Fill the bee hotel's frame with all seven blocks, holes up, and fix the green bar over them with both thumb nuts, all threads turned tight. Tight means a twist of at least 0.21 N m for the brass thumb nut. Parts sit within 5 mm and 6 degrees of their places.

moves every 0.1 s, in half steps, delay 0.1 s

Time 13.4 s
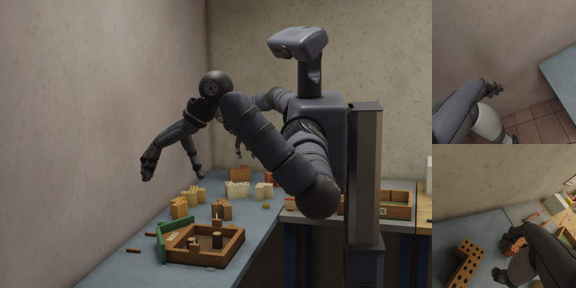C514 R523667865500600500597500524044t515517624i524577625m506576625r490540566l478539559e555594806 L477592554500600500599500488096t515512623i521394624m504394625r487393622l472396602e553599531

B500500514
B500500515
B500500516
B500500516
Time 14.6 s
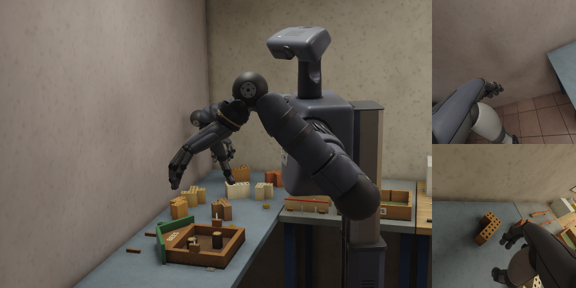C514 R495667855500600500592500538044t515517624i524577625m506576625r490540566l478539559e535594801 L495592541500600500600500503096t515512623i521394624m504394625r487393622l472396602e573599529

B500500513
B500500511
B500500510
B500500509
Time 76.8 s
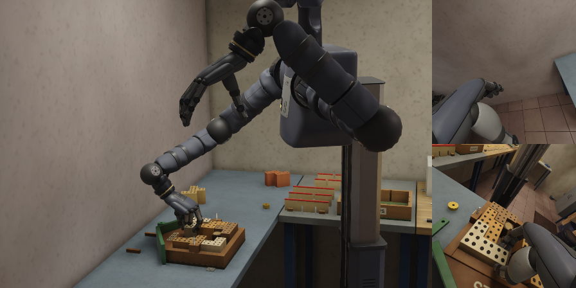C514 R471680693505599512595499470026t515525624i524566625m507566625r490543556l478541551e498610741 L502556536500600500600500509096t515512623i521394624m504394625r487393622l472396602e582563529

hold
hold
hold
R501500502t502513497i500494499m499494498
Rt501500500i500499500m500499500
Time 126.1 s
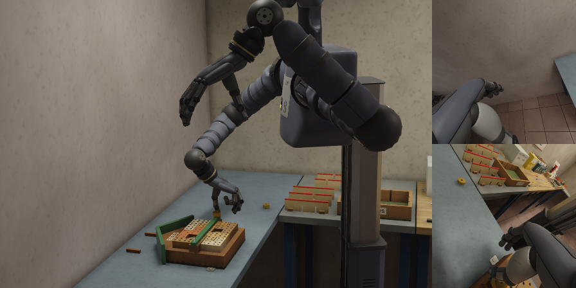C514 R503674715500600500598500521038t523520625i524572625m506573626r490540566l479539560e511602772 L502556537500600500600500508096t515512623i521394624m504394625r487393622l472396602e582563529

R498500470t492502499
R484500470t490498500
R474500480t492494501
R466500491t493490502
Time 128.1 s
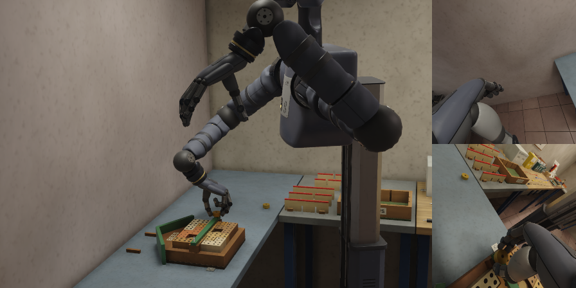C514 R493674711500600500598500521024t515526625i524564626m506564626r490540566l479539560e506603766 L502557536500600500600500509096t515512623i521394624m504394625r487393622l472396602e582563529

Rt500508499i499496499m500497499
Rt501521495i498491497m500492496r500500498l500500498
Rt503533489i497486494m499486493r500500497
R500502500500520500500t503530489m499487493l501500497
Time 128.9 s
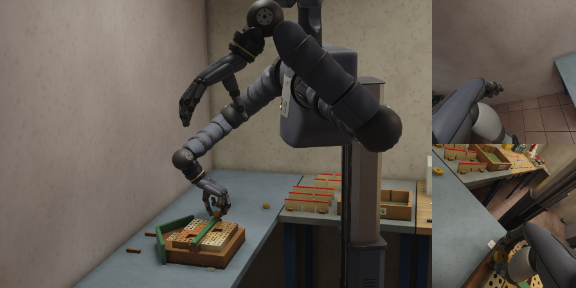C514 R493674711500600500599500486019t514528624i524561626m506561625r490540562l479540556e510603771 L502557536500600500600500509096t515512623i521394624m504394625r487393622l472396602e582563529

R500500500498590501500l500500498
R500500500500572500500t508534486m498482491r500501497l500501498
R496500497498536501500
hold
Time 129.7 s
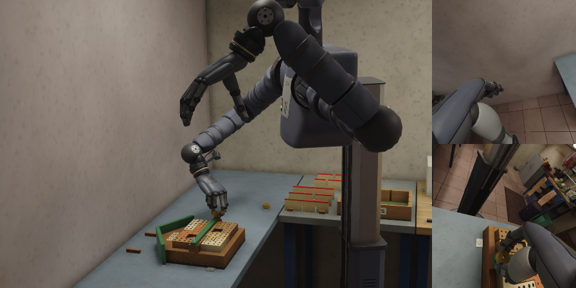C514 R494674711500600500570500428017t514529624i523559625m506563626r490541556l478541551e522600782 L502556536500600500600500508096t515512623i521394624m504394625r487393622l472396602e582563529

R495500498500558500500
R496500500498534501500i498486495
hold
R493500499
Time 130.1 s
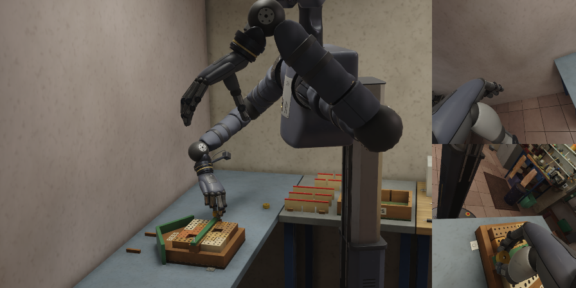C514 R494674711500600500544500410017t513529624i523558625m507563626r490543556l478541551e527598787 L502556536500600500600500509096t515512623i521394624m504394625r487393622l472396602e582564529

hold
R497500499500500500500
Rt509533487i498488495m498480490
hold
hold
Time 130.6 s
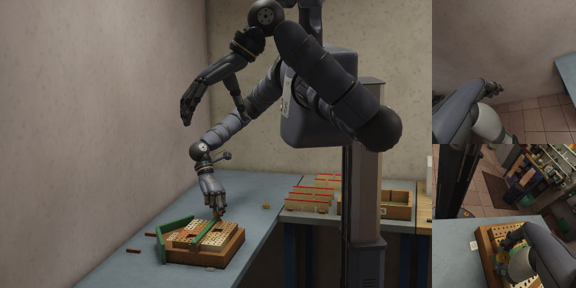C514 R494674711501600500544499410017t513529624i523558625m507563626r490543556l478541551e528598787 L502556536500600500600500509096t515512623i521394624m504394625r487393622l472396602e582564529

Rt506521494i499493497m500487495
Rt501504499i500499499m501498499
Rt500499500i500501500m501501500
Rt500498500i500503500m500502500
Rt500497500i499503500m500503500
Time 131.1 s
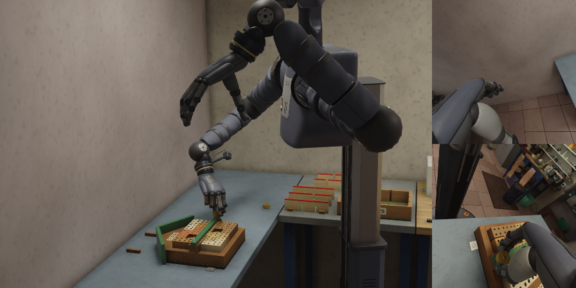C514 R494674711501600500544499410020t512527624i524559625m506565626r490543556l478541551e528598787 L502556536500600500600500509096t515512623i521394624m504394625r487393622l472396602e582563529

Rt501495500i500508500m500505500r500499501l500499501
Rt502493500i500512500m500508499r500499502l501498503
Rt502496500i500512500m500505499r500498506l501498505
Rt501499500i500506500r500499504
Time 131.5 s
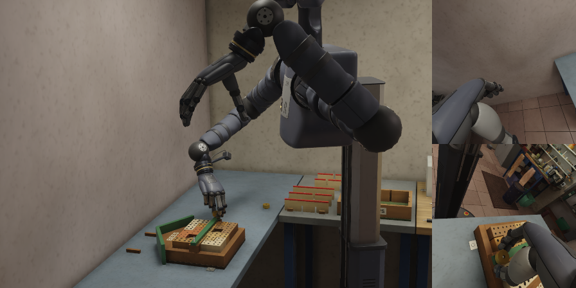C514 R494674711500600500544500410031t513522624i523567625m506570626r490542557l478540552e528598787 L502557536500600500600500509096t515512623i521394624m504394625r487393622l472396602e582564529

Rt501501500i500501500r500497504
Ri500498500r500499505l500501503
Rl500500504
hold
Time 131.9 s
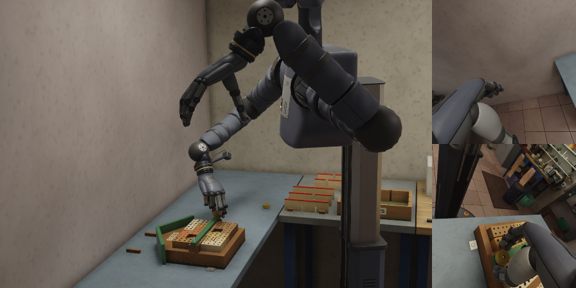C514 R494674711500600500544500410036t515521624i523573625m506572625r490540562l479539556e528598787 L502556536500600500600500509096t515512623i521394624m504394625r487393622l472396602e582563529

Rr500500502
Rr500500501
R500500500500496500500t500499500i500501500
R498500501501482502500
R496500500501468502500
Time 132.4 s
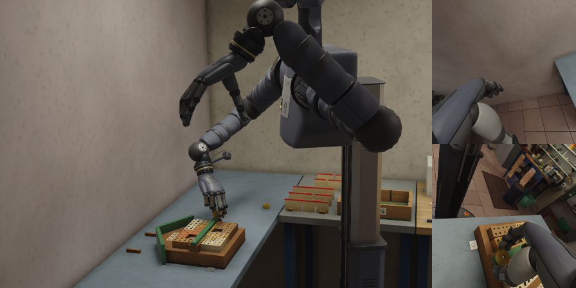C514 R494674711500600500545500411036t515521624i523572625m506572625r490540566l478539560e527598787 L502556536500600500600500509096t515512623i521394624m504394625r487393622l472396602e582563529

R495498498500456500500
R497500499502446499500
R500500500502444499500
R500500500500444500500
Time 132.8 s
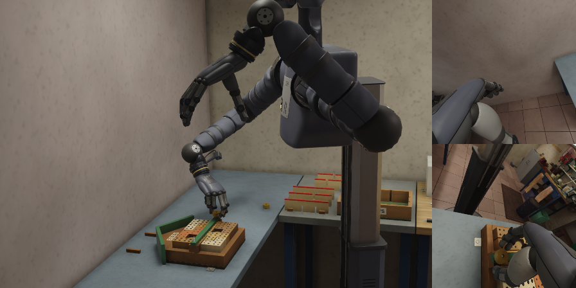C514 R493674711500600500570500429037t515521624i523573625m506572625r490540566l478539560e521601782 L502556536500600500600500509096t515512623i521394624m504394625r487393622l472396602e582563529

R498500501500448500500
R498498501501454502500
R500500500502466499500
R499500498502480499500
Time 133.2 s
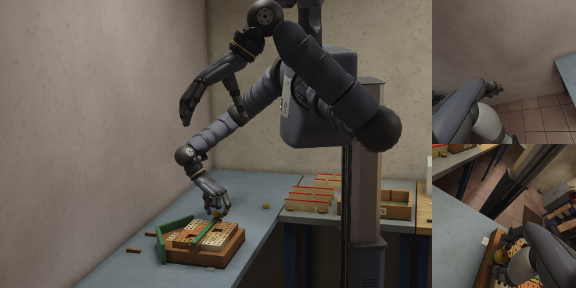C514 R493674711499600500592501461037t515521624i523573625m506572625r490540566l478539560e515603775 L502557536500600500600500509096t515512623i521394624m504394625r487393622l472396602e582563529

R500500500500492500500
hold
R500500500500500500500
hold
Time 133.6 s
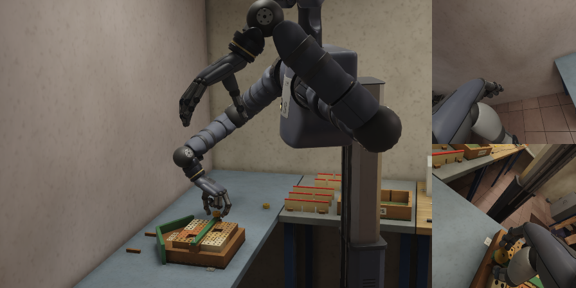C514 R493674711499600500595501470037t515521624i523573625m506572625r490540566l478539560e513603774 L502557536500600500600500509096t515512623i521394624m504394625r487393622l472396602e582563529

R500500500t500505500i500496500m500496500
hold
Rm500496500
Rt500504500i500496500m500496500
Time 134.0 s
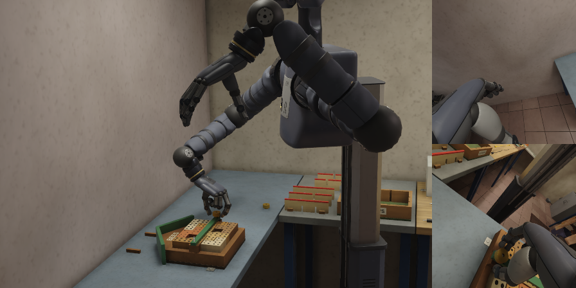C514 R493674711500600500595501470031t515524624i523570625m506570625r490540566l478539560e513603774 L502557536500600500600500509096t515512623i521394624m504394625r487393622l472396602e582563529

Rt500503500m500496500
Rt500503500i500496500m500496500
Rt500504500i500496500m500501500
Ri500496500m500501500
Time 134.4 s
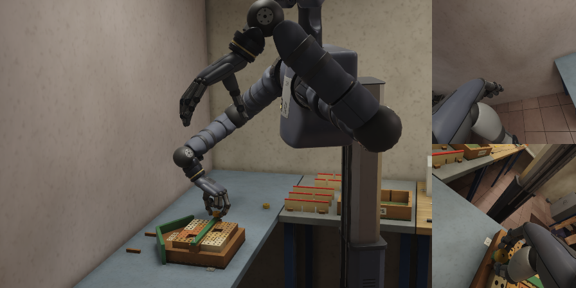C514 R493674711500600500595500470024t515528624i523566625m506566625r490540566l478539560e513603774 L502556536500600500600500509096t515512623i521394624m504394625r487393622l472396602e582563529

Rt501508498i500497499m500495498r500500499l501500499
Rt502518494i499492497m500489496r500500497l501500497
R500500500500508500500t502516495i499493497m500491497
R500500500500526500500t501516495i499492498m499491497r500500497
R500498500500540500500t502519493i498491497m499490496r500500497l501500497
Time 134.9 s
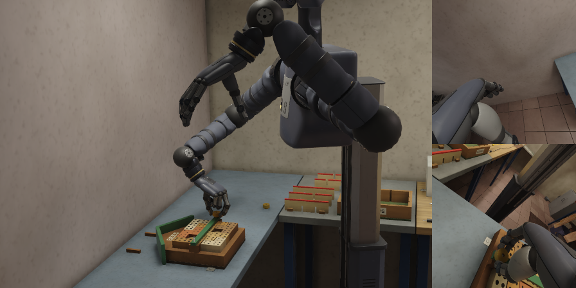C514 R493674711500600501594500465020t515530624i524564625m507566625r490540563l479539557e513603774 L502557536500600500600500509096t515512623i521394624m504394625r487393622l472396602e582564529

R502498499500546500500t503522492i498489497m499488496
R502498499498540501500t506525490i497488496m500487495r500500497
R501498497498522501500t508528489i497486495m500486494r500501497l500500498
Rt510529488i497486495m499485494l500500498
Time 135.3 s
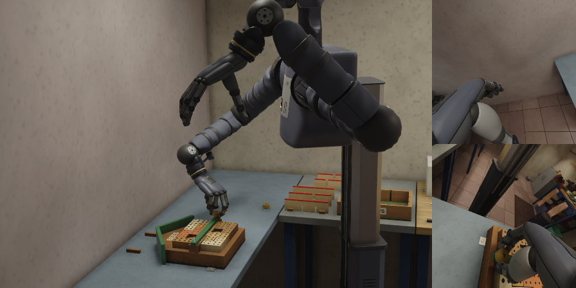C514 R493674711500600500580500439018t510531623i524564625m506565625r490540560l479539554e519602779 L502556537500600500600500508096t515512623i521394624m504394625r487393622l472396602e582564529

Rr500501497
Rt510530487m499486494l500501498
R500500500500514500500
R500500500500548500500e526486527
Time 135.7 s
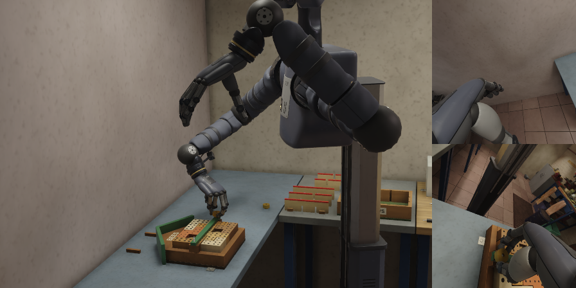C514 R493674711500600500579500438017t511531623i524564625m505563625r490541557l479540552e519602779 L502557536500600500600500509096t515512623i521394624m504394625r487393622l472396602e582563529

R502498499501562502500t511529487i498485494r500501499l500501499
R503498501501540502500
hold
R500498500t516530487i497487495r499502499l500501500
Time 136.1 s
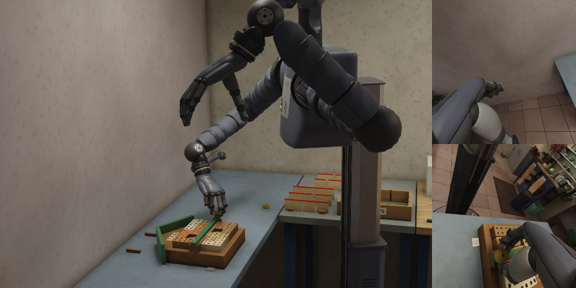C514 R493674711499600501556501417017t508532623i525562624m506564625r490541556l478541551e524600784 L502556536500600500600500509096t515512623i521394624m504394625r487393622l472396602e582564529

hold
hold
Rt517530487i496486495
hold
hold
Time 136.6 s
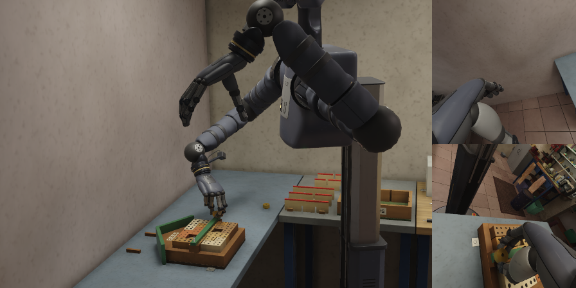C514 R493674711499600501556501417017t509532623i525563624m506564625r490543556l478542551e524600784 L502556536500600500600500509096t515512623i521394624m504394625r487393622l472396602e582564529

R503498501t514526490i497487496m499488495
Rt507511497i499494498m500495498
Rt500499500i501500500m500501500
R503494501t500498500i501502500m500502500
R505474506500500500500t501498500i500503500m500503500
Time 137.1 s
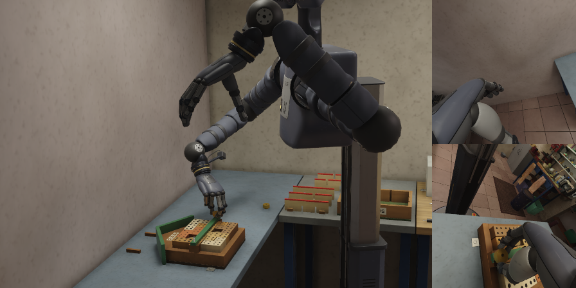C514 R493674711499600501556501417019t509530623i524564625m506564625r490543556l478542551e525599784 L502557536500600500600500509096t515512623i521394624m504394625r487393622l472396602e582564529

R511452517498496501500t501497500i500504500m500504500
R525444539498488501500t503490500i500510500m500510500r500499504l501498502
R541450562500482500500t504490500i500508500m500508500l500499503
R554468578499480498500t504493501i499506501r500498507l501498506
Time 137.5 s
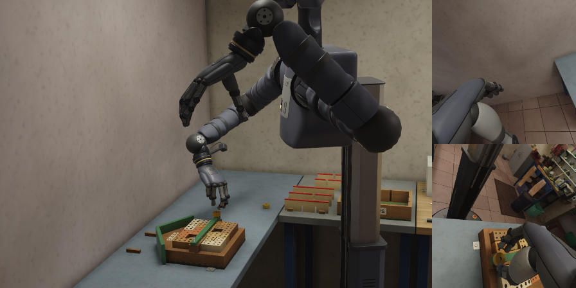C514 R496666715499600500559501419029t510526623i524569625m506570625r490543556l478542551e527594789 L502557536500600500600500508096t515512623i521394624m504394625r487393622l472396602e582564529

R558486585499480498500t503497501r500500504l500500504
R560496588500480500500t502499501r500501503l500500502
R560500588502478499500r500500502l500500502
R559500587501478497500r500500502
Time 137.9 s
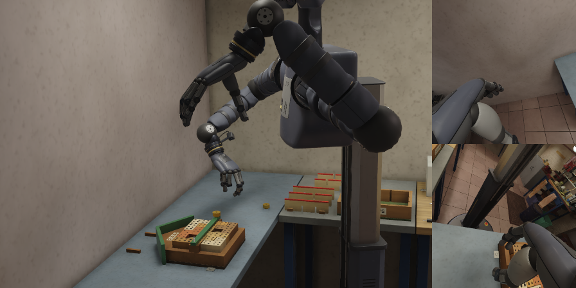C514 R508661733499600500571501429042t514518624i523575626m506575625r490542563l478540556e537580798 L502556536500600500600500508096t515512623i521394624m504394625r487393622l472396602e582564529

R559500587499480498500
R559500587500480500500r500499501l501500501
R559500587500478500500r500499501l501500501
R559502587500478500500
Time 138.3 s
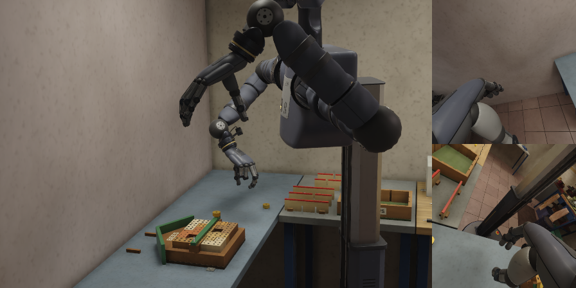C514 R521661752499600500581500441042t514518625i523575626m506575625r490542564l478540558e545565803 L502557536500600500600500509096t515512623i521394624m504394625r487393622l472396602e582564529

R559504587502480499500r500499501l500499501
R558516585502480499500
R552534579499480498500
R542560564499478498500
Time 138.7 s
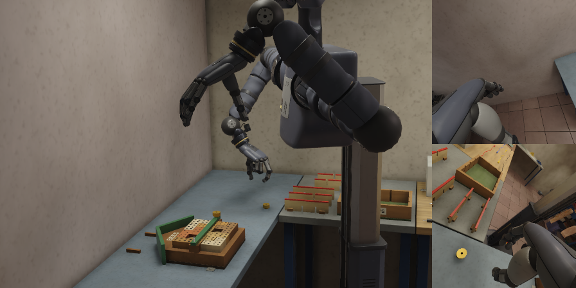C514 R533663770499600500589500454042t515518625i523575626m506575625r490540566l478539559e550553804 L502556536500600500600500509096t515512623i521394624m504394625r487393622l472396602e582564529

R531580547500480500500
R517590525502486499500
R507588510502492499500
R500570500
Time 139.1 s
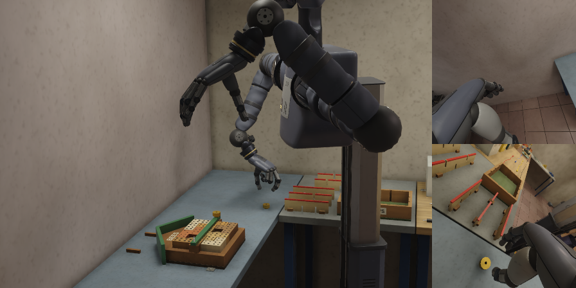C514 R541679781500600499594500467042t515518625i523575626m506575625r490540566l478539559e548562804 L502556536500600500600500509096t515512623i521394624m504394625r487393622l472396602e582564529

R499546498501498502500
R500522500
hold
hold
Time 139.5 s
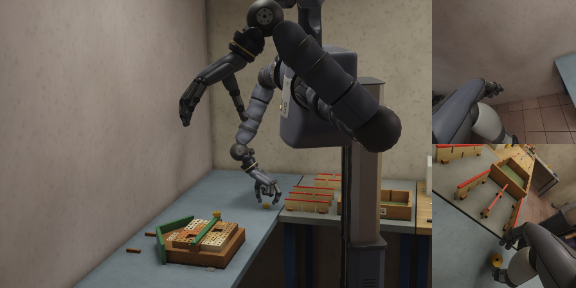C514 R541690781500600499595500469042t515518625i523575626m506575625r490540566l478539559e547572802 L502556536500600500600500509096t515512623i521394624m504394625r487393622l472396602e582564529

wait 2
R499500498
R497508499t500506500i500494500m500496501
R494524501
R494528501500498500500i500494500m500495500
